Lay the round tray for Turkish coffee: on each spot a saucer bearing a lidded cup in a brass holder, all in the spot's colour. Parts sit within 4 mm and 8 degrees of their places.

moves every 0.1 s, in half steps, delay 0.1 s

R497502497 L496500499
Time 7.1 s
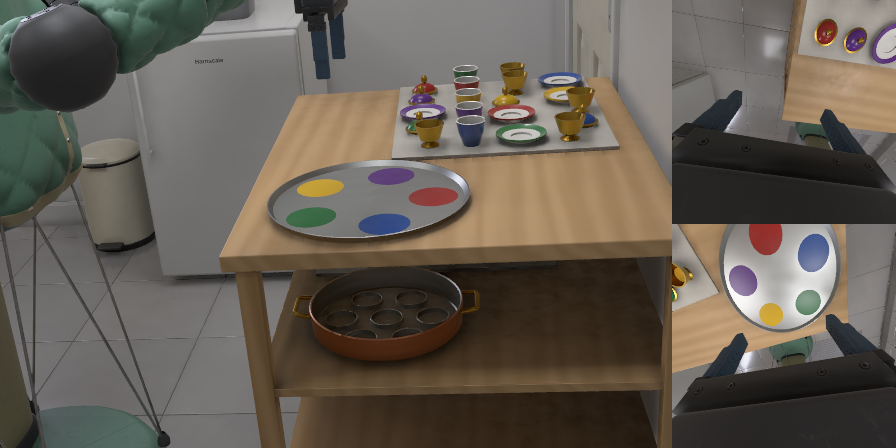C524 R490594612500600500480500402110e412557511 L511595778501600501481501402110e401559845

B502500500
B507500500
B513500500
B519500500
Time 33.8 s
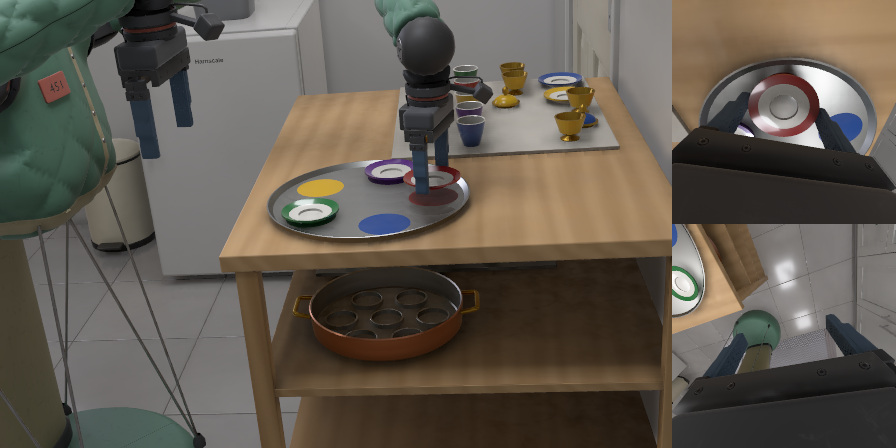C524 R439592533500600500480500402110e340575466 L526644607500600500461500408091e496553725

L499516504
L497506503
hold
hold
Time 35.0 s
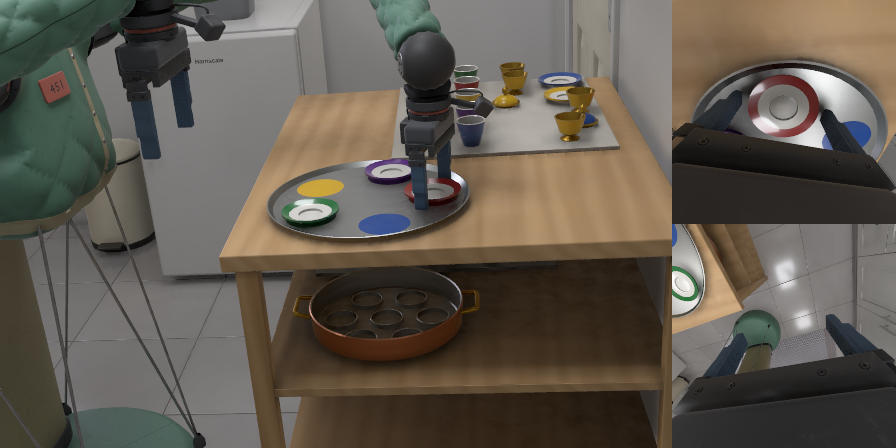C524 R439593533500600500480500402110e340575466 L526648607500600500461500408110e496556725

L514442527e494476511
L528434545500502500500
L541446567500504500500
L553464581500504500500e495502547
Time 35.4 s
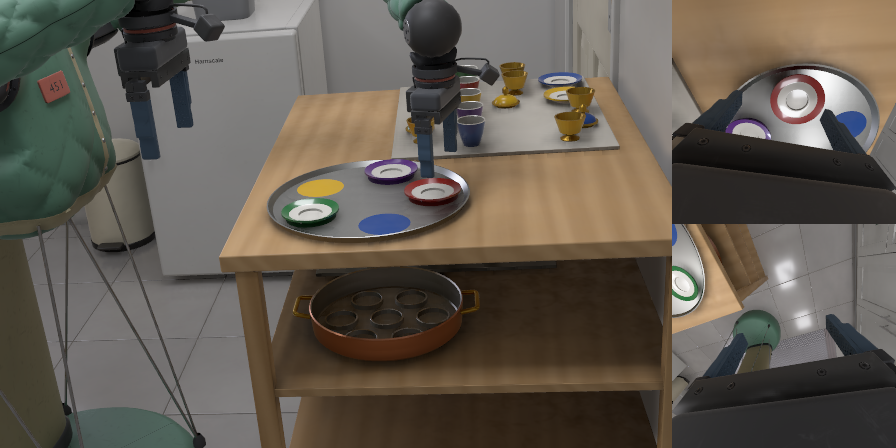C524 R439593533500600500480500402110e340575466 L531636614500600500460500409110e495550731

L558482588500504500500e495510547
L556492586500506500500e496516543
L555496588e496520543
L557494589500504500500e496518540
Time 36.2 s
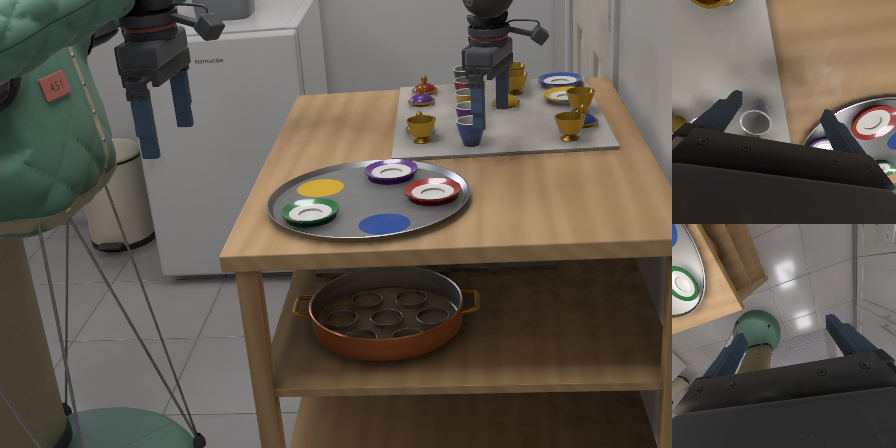C524 R439592533500600500480500402110e339575466 L558632652500600500453500412110e491552756

L556496586e497522523
L560496592500504500500e497520520
L557496592500506500500e497518516
L557494589e500522513
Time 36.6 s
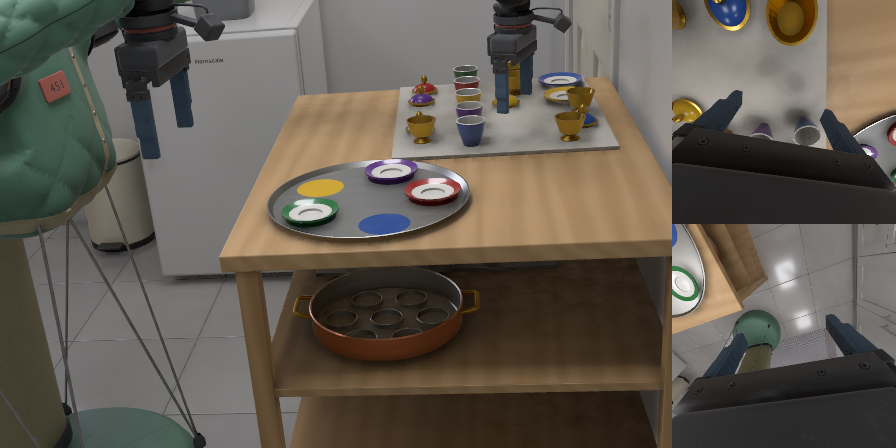C524 R439593533500600500480500402110e339575466 L571632671500600500450500414110e489555765

L558496590501504498500e502520507
L558496590501506498500e502520504
L557496589e506526499
L555498588500504500500e508526493
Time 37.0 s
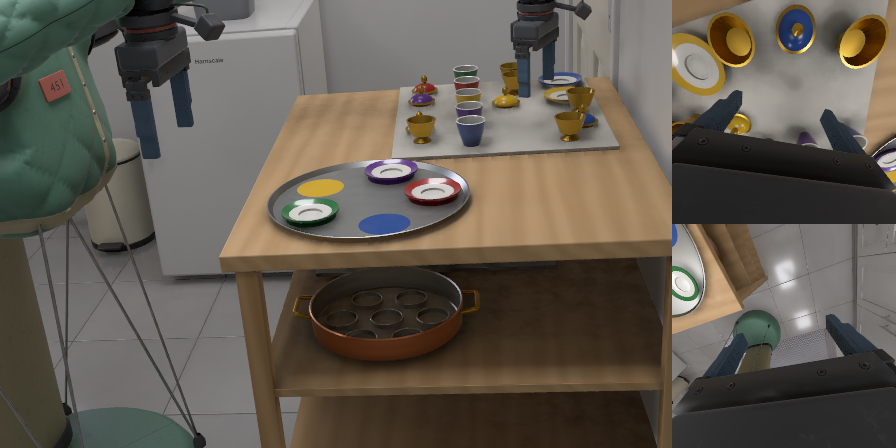C524 R439593533500600500480500402110e339575466 L586632693500600500446500416110e487559771

L557500589500504500500e510526488
L557502589501504498500e510526485
L550516581501504498500e515532478
L543530571500504500500e517538473
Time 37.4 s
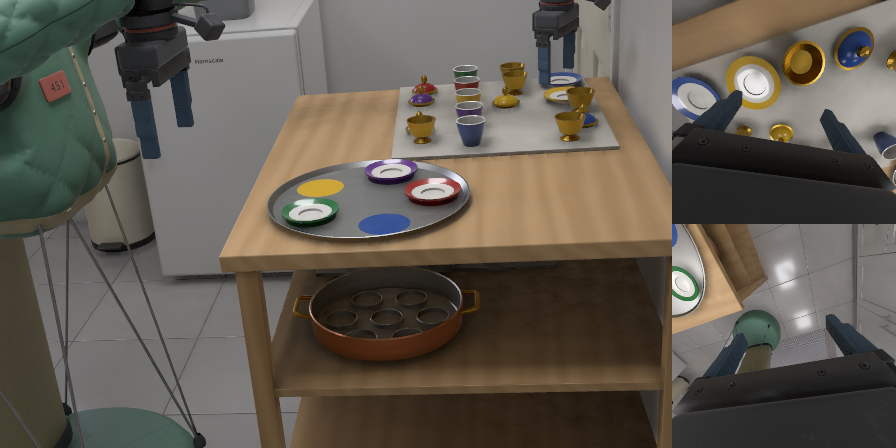C524 R439593533500600500480500402110e339575466 L598633709500600500444500417110e487561771

L528538548e517538473
L512534523e514532476
L502520507
hold
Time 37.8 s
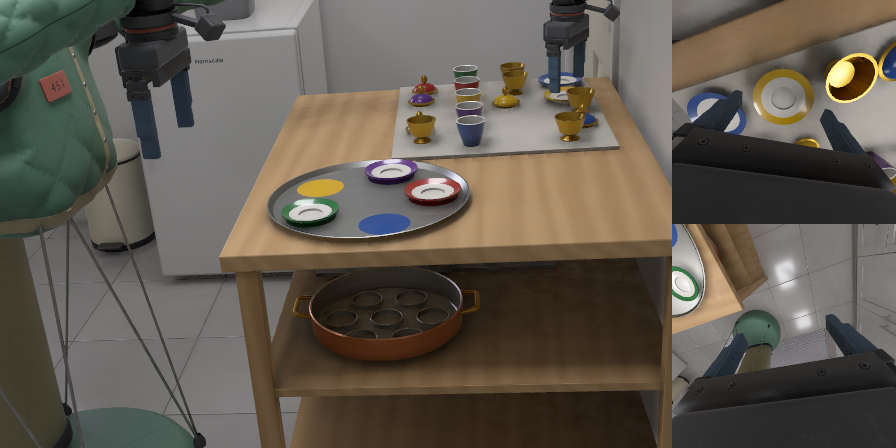C524 R440593533500600500480500402110e339575466 L604641718499600500443499418110e489567770

hold
hold
L497512503
L499526502
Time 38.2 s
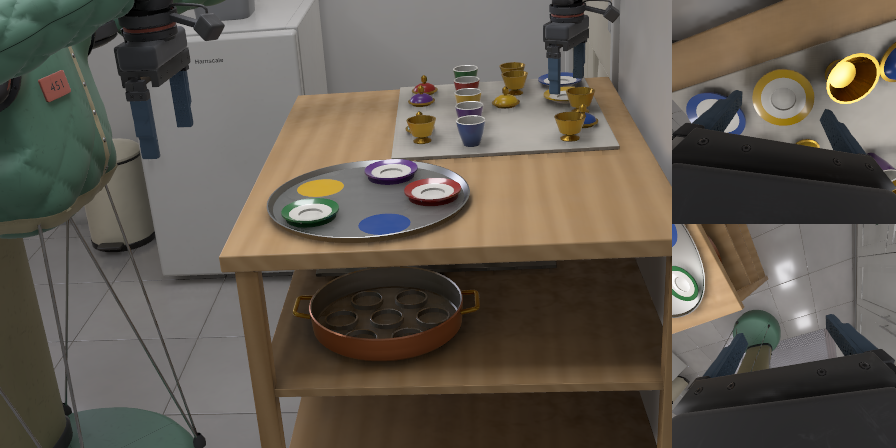C524 R439592533500600500480500402110e339575466 L604641717500600500443500418110e489567770

L499528502
L497520503
L497508503
hold
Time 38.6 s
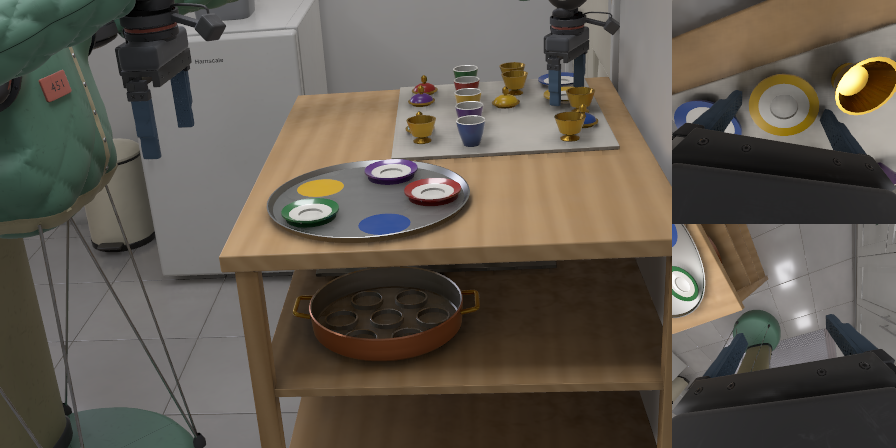C524 R440593533500600500480500402110e339575466 L604647718499600500443500418110e489570770

hold
hold
L497498500500502500460
L496498502500502500460
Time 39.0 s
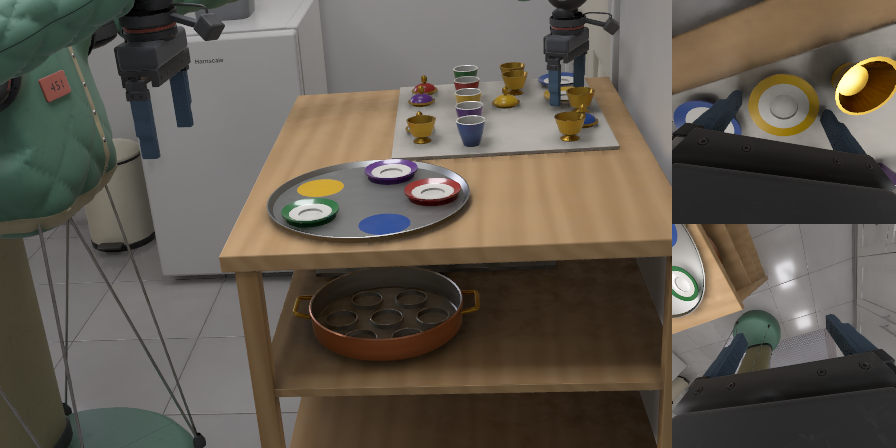C524 R439593533500600500480500402110e339575466 L604647717500600500443500418110e489571770

L497498503498500499460
L497496503498498499460
L499494502500500500490
L497478500500500500490
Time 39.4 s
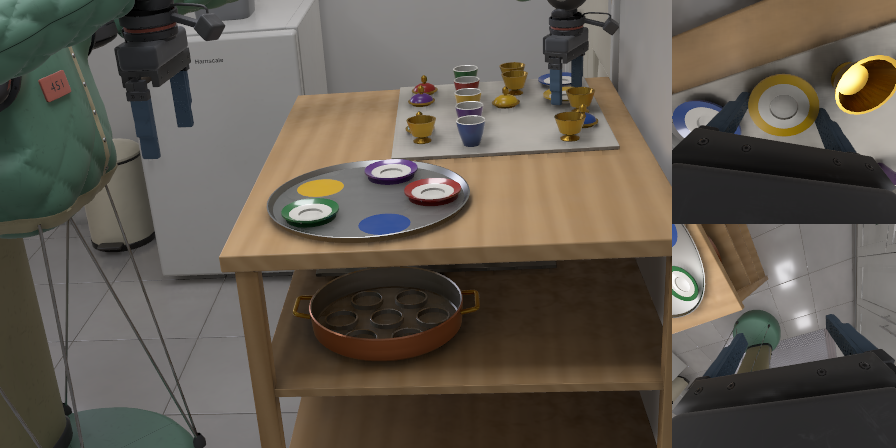C524 R439593533500600500480500402110e339575466 L604647717500600500443500418091e489571770

L494458498500500500490e504486483
L485432493e502474488
L473416486e498468496
L454420471e493466505
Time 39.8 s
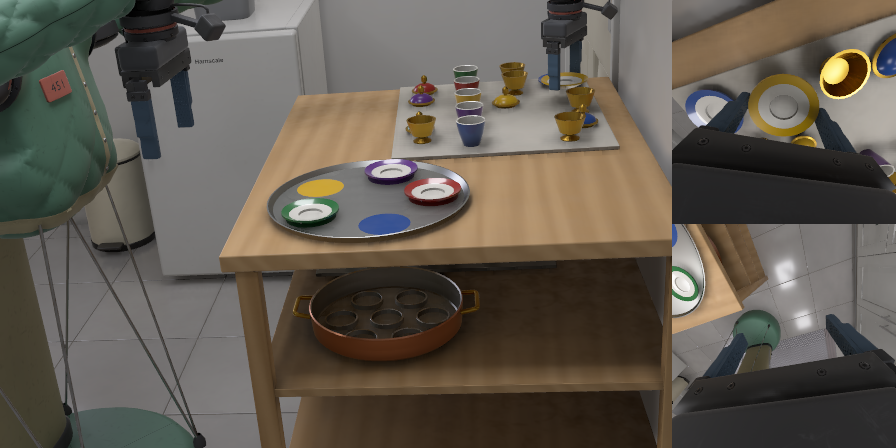C524 R439593533500600500480500402110e339575466 L602636716500600500442500418091e488566771

L435440456e488468511
L424466444e489480514
L420488441e490486512
L415500440
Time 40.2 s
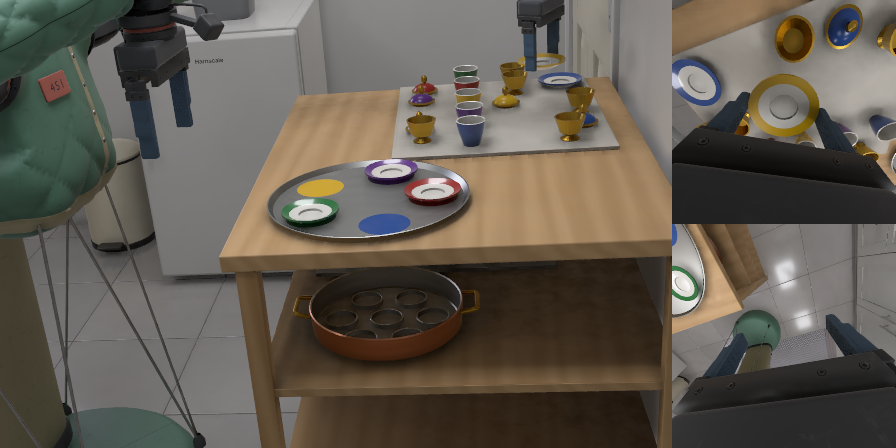C524 R439592533500600500480500402110e339575466 L587626706500600500442500418091e484557778

L412504437
L414504438
L415502437e501494496
L413504436e502490491
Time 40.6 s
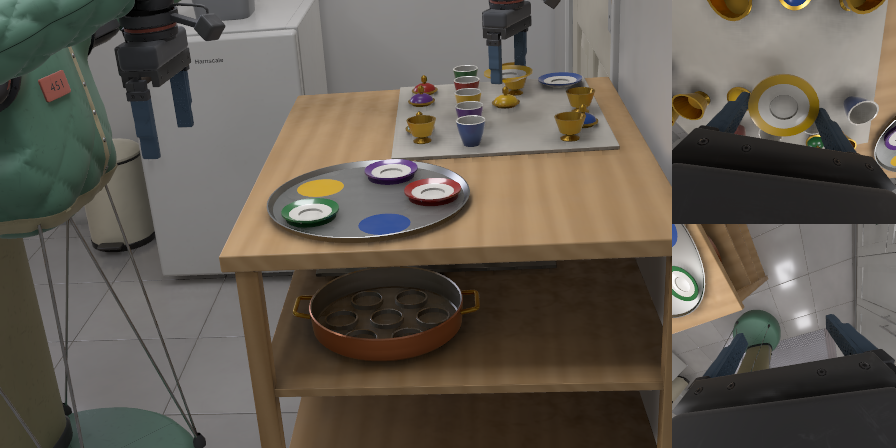C524 R439593533500600500480500402110e339575466 L568627692500600500442500418091e481555782

L414504438e504494488
L415504440e507496485
L416504438
L415504437
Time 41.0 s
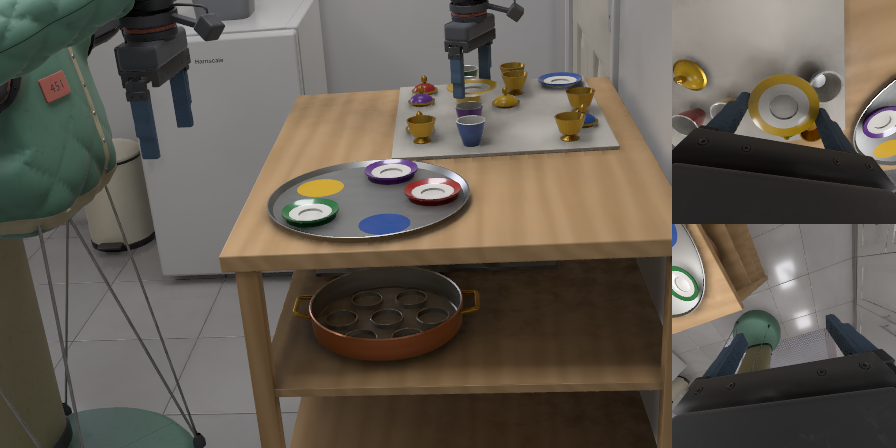C524 R439592533500600500480500402110e339575466 L550628678500600500442500418091e480551783

L412504437
L414502438e514492470
L412504437e516488464
L415504440e517492463
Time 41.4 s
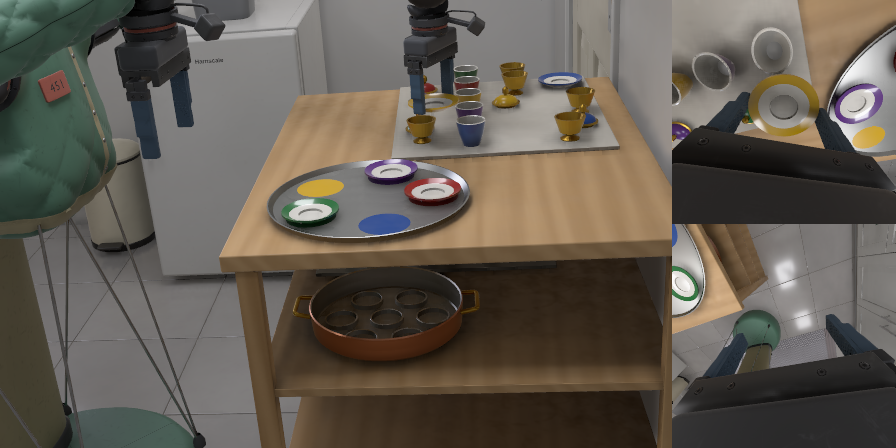C524 R439593533500600500480500402110e339575466 L530629664500600500442500418091e481549779

L416504438e519496457
L414502438e519496454
L414502438e520494449
L415502440e521496448
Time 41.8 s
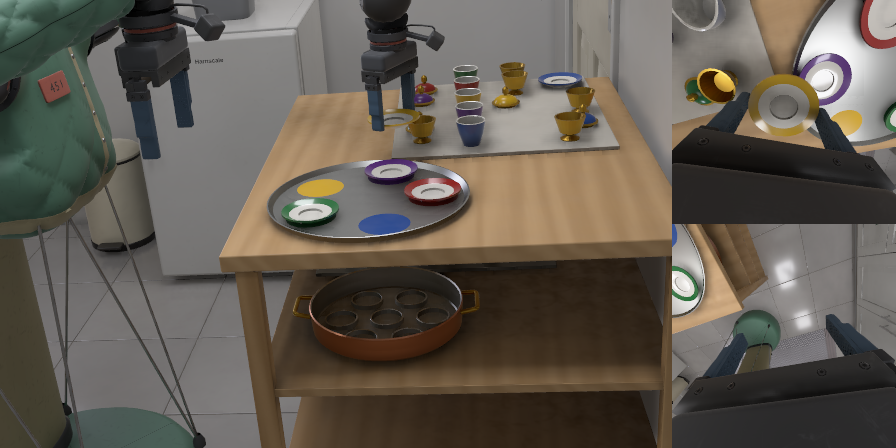C524 R439593533500600500480500402110e340575466 L511631650500600500442500418091e483546772

L415502440e522494441
L414506438e523496434
L416510438e522498431
L421524442e524506429
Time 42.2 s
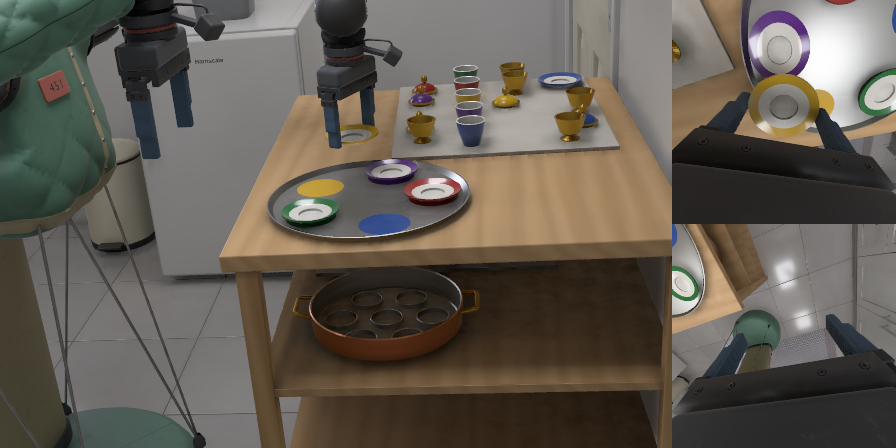C524 R439593533500600500480500402110e340575466 L493632637500600500442500418091e487543760

L432534453
L454540471
L477536487
L491520498
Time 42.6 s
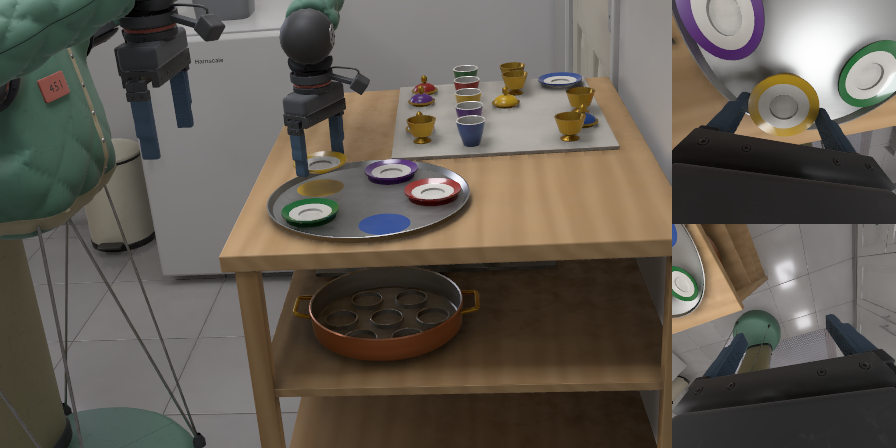C524 R439593533500600500480500402110e340575466 L480641628500600500442500418091e491545748

hold
hold
hold
L499512502
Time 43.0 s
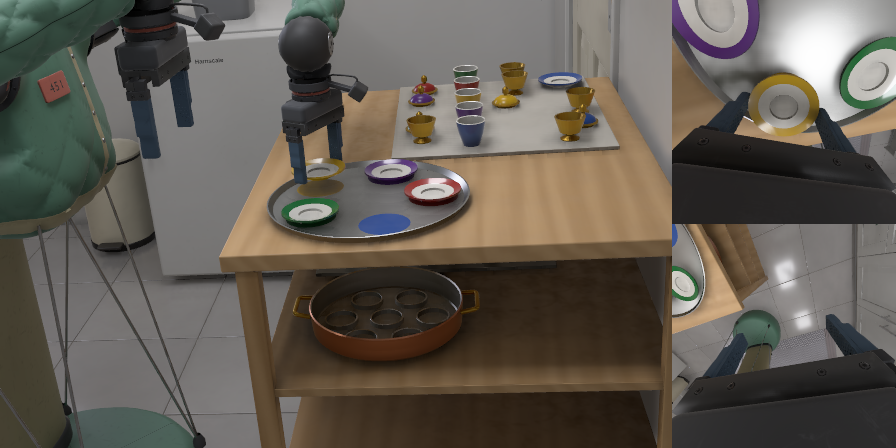C524 R439592533500600500480500402110e340575466 L480642628500600500442500418091e491547747

L499526502
L499526502
L497516503e506510487
L497506503
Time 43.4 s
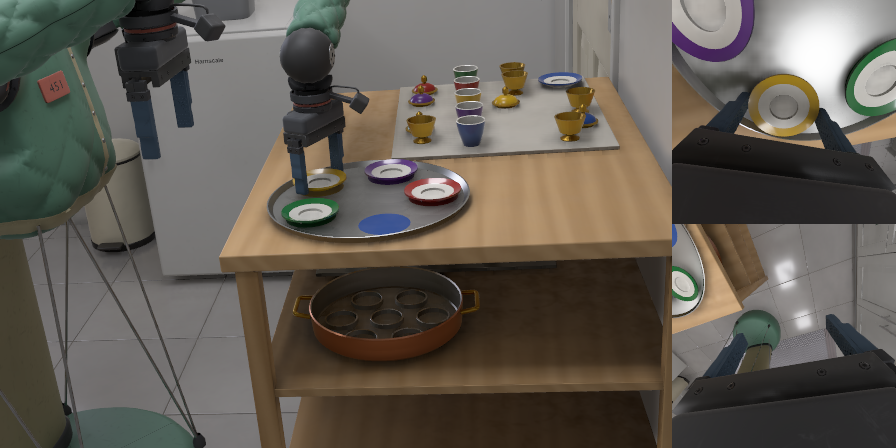C524 R439593533500600500480500402110e340575466 L480648628500600500442500418091e492549746

hold
hold
hold
L499498502500500500519
hold
